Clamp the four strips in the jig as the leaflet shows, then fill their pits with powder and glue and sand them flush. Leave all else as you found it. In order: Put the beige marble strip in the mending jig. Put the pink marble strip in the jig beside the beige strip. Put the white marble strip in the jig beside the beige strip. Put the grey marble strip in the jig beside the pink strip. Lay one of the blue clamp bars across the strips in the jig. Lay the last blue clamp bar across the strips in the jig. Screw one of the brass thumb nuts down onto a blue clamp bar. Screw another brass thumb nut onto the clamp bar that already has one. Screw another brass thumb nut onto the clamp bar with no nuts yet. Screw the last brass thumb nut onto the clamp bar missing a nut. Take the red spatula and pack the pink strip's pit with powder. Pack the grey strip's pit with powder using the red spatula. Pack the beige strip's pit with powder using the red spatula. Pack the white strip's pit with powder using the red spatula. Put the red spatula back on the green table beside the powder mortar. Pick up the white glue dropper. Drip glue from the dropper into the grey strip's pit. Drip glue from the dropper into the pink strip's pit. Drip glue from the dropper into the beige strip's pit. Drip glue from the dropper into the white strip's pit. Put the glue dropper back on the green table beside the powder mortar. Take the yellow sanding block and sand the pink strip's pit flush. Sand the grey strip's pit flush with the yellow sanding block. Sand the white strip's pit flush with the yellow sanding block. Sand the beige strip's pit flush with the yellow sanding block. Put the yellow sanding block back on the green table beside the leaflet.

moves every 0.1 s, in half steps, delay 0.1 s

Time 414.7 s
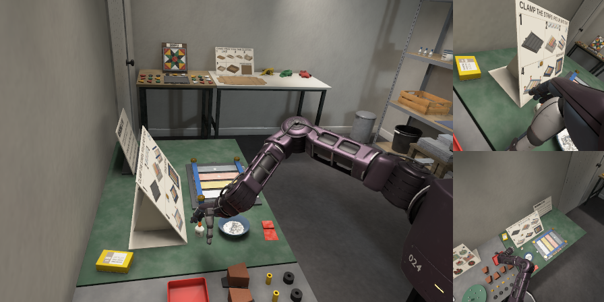C527 R488656416478597486448500585081t512490603i518589604m504589605r490590602l477585587e553588446

B557519499
B561520500
B561520500
B557518499
B552517499
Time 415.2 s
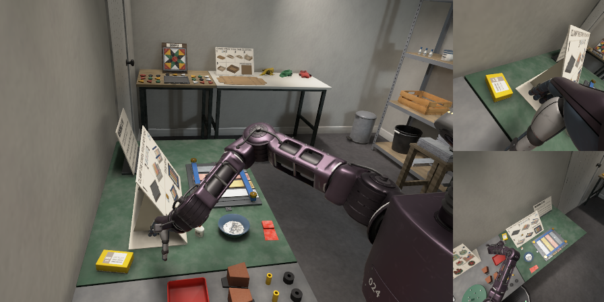C527 R459656400478597487448500585081t512490603i518589604m504589605r490590602l477585587e525588431

B542514500
B531510500
B518506500
hold
hold
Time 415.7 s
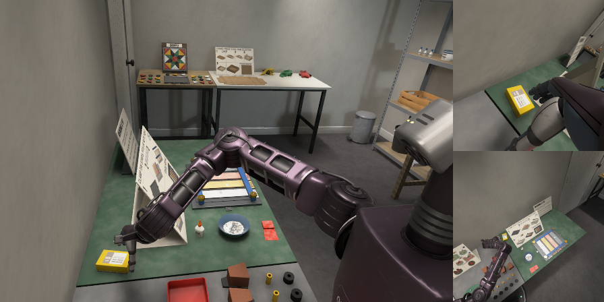C527 R446656393478597487448500586081t512490603i518589604m504589605r490590602l477585587e512588424

R504498498
hold
hold
hold
hold
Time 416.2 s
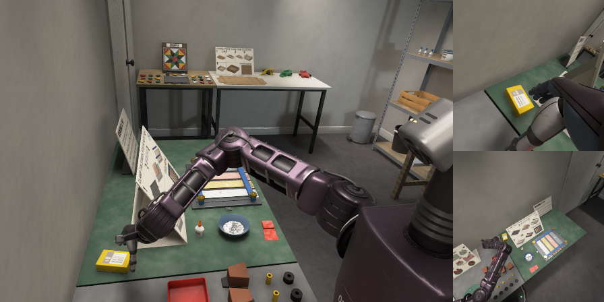C527 R446656393478597487448500586081t512490603i518589604m504589605r490590602l477585587e512588423

hold
hold
hold
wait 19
R494504503500508500500i500499500
R485508513500516498500t500501500m500499500r500499500l499502499
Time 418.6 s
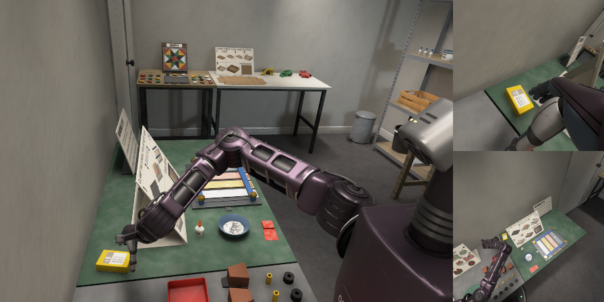C527 R446656393478597487448500586081t512490603i518589604m504589605r490590602l477585587e512588423

R474514521502526496500
R467520527503532494500t500501501i500499501m500498500r500498500l500501499
R463522530503538494500
R463524532502540496500t500502501i500498501m500498500r500498500
R461522532502540496500l499501500
